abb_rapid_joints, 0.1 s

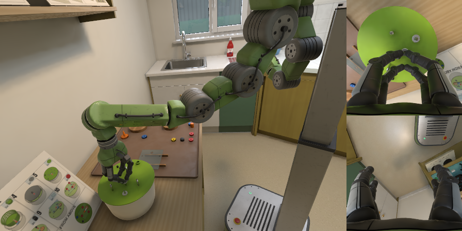R joints 48 -40 52 104 110 159 -28, 251 -384 138, 0 0 -100, 0 100 0, 126, tips 18 -74 147, 18 74 147, -18 74 147, -18 -74 147. L joints 53 30 28 45 132 131 -13, 411 641 153, 0 0 -100, 4 100 0, 2, tips 18 9 146, 18 -10 146, -18 -5 146, -18 7 146. Torso joints 833. Base. Camera -73 861 647, 58 -65 -49, -79 -61 -12
T_ROB_R: MoveAbsJ [47.8,-39.7,52.2,104.4,110.1,159.3,-27.7], vmax, fine, tool0;
T_ROB_R: g_MoveTo 126.1;
T_ROB_R: Set_thumb [18.4,-73.9,146.7];
T_ROB_R: Set_index [18.4,73.7,146.7];
T_ROB_R: Set_middle [-18.4,73.7,146.7];
T_ROB_R: Set_ring [-18.4,-73.7,146.7];
T_ROB_L: MoveAbsJ [53.3,30.4,28.1,45.4,132.4,131.0,-12.9], vmax, fine, tool0;
T_ROB_L: g_MoveTo 2.3;
T_ROB_L: Set_thumb [18.3,8.8,146.1];
T_ROB_L: Set_index [18.4,-9.5,146.0];
T_ROB_L: Set_middle [-18.4,-5.1,146.0];
T_ROB_L: Set_ring [-18.4,6.9,145.7];
Set_torso [833.2];
Set_base [0.0,0.0,0.0];

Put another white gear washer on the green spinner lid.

T_ROB_R: Set_index [18.4,73.6,146.7];
T_ROB_R: Set_middle [-18.4,73.6,146.7];
T_ROB_R: Set_ring [-18.4,-73.6,146.7];
T_ROB_L: MoveAbsJ [53.3,30.1,27.7,45.7,132.9,130.3,-12.4], vmax, fine, tool0;
T_ROB_L: g_MoveTo 0.0;
T_ROB_L: Set_thumb [18.3,4.1,144.1];
T_ROB_L: Set_index [18.4,-1.8,142.8];
T_ROB_L: Set_middle [-18.4,2.0,142.8];
T_ROB_L: Set_ring [-18.4,0.9,142.8];
Set_base [0.0,0.1,0.0];
